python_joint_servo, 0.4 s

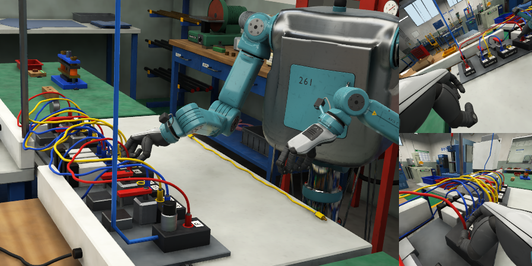R joints 19 13 -13 97 -34 -91 123, 525 -375 75, 63 -15 -76, -23 -97 0, 0, tips 19 37 104, 19 52 106, 6 44 65. L joints 38 31 -39 116 40 -79 39, 463 94 151, -8 -24 -97, -95 32 0, 16, tips 17 -25 106, 17 -69 107, 6 -43 74. Torso joints 384. Base. Camera 1728 654 633, -80 -53 -28, -56 82 6
right.servo_j([0.328, 0.228, -0.220, 1.687, -0.596, -1.586, 2.144])
right.gripper.move(0.000)
right.move_thumb(0.019, 0.037, 0.104)
right.move_index(0.019, 0.052, 0.106)
right.move_middle(0.006, 0.044, 0.065)
left.servo_j([0.672, 0.541, -0.689, 2.026, 0.699, -1.382, 0.672])
left.gripper.move(0.016)
left.move_thumb(0.017, -0.025, 0.106)
left.move_index(0.017, -0.069, 0.107)
left.move_middle(0.006, -0.043, 0.074)
torso.move(0.384)
base.move(0.000, 0.000, 0.000)

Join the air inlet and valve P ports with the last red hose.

right.servo_j([0.332, 0.226, -0.219, 1.687, -0.595, -1.592, 2.135])
right.move_thumb(0.018, 0.043, 0.103)
right.move_index(0.020, 0.047, 0.104)
right.move_middle(0.007, 0.044, 0.067)
left.servo_j([0.673, 0.540, -0.689, 2.024, 0.699, -1.382, 0.672])
left.move_middle(0.007, -0.043, 0.075)
